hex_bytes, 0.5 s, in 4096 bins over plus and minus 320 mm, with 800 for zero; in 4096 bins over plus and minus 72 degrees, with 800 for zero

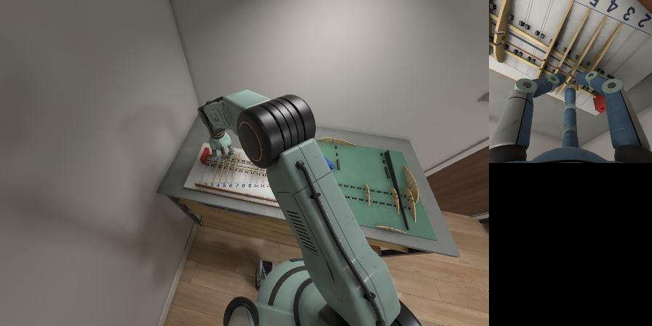R -97 631 451, 6 100 1, -98 6 21, 19, tips 0 -17 147, 15 9 147, -15 8 147. Base. Camera 737, 0 84 54, 100 0 0

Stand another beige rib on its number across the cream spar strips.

8074678317FE7D0800DD2800800800800800800800800800800800800
